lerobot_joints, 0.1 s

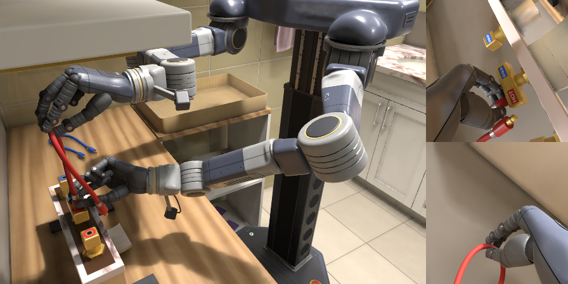R joints -4 88 -82 67 -5 -77 83, 700 64 1194, 81 -10 -58, 57 -6 82, 4, tips 17 35 126, 26 54 127, 8 55 127, -10 43 56, -22 42 51. L joints 24 78 -118 79 -53 -46 57, 680 23 1005, 99 13 3, -13 98 -13, 9, tips 14 -36 124, 24 -60 126, 7 -61 126, -10 -43 58, -22 -42 52. Torso joints 577. Base. Camera 804 583 1432, -55 -66 -50, -77 64 0
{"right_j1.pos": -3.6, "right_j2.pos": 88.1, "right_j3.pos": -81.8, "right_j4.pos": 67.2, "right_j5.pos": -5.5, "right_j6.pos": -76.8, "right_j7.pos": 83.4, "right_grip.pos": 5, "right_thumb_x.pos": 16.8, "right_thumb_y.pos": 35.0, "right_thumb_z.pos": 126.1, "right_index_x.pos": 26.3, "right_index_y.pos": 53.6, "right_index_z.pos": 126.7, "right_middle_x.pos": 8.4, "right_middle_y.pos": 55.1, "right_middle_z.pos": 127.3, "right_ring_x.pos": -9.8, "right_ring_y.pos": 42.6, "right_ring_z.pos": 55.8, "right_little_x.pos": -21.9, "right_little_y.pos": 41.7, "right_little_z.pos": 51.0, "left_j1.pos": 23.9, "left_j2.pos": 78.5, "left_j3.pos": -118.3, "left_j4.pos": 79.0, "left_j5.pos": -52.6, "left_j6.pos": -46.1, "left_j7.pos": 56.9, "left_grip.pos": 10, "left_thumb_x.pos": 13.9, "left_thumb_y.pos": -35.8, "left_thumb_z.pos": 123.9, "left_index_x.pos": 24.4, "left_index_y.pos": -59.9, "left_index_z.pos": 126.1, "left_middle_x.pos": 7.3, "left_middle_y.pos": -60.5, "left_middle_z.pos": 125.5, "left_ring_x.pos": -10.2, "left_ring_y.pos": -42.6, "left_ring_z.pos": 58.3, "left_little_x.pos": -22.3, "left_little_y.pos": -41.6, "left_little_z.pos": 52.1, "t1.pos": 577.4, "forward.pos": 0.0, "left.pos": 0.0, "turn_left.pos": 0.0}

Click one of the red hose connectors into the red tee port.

{"right_j1.pos": -3.6, "right_j2.pos": 88.0, "right_j3.pos": -81.8, "right_j4.pos": 67.2, "right_j5.pos": -5.5, "right_j6.pos": -76.8, "right_j7.pos": 83.5, "right_grip.pos": 0, "right_thumb_x.pos": 17.4, "right_thumb_y.pos": 63.1, "right_thumb_z.pos": 115.3, "right_index_x.pos": 21.1, "right_index_y.pos": 39.6, "right_index_z.pos": 120.9, "right_middle_x.pos": 5.4, "right_middle_y.pos": 41.4, "right_middle_z.pos": 119.9, "right_ring_x.pos": -10.0, "right_ring_y.pos": 42.6, "right_ring_z.pos": 55.8, "right_little_x.pos": -21.5, "right_little_y.pos": 41.7, "right_little_z.pos": 51.0, "left_j1.pos": 23.9, "left_j2.pos": 78.5, "left_j3.pos": -118.4, "left_j4.pos": 79.0, "left_j5.pos": -52.6, "left_j6.pos": -46.0, "left_j7.pos": 56.8, "left_grip.pos": 29, "left_thumb_x.pos": 15.0, "left_thumb_y.pos": -23.7, "left_thumb_z.pos": 123.9, "left_index_x.pos": 24.4, "left_index_y.pos": -69.0, "left_index_z.pos": 125.0, "left_middle_x.pos": 6.4, "left_middle_y.pos": -69.6, "left_middle_z.pos": 125.0, "left_ring_x.pos": -10.2, "left_ring_y.pos": -40.7, "left_ring_z.pos": 65.3, "left_little_x.pos": -21.2, "left_little_y.pos": -39.2, "left_little_z.pos": 56.6, "t1.pos": 577.3, "forward.pos": 0.0, "left.pos": -0.1, "turn_left.pos": 0.0}
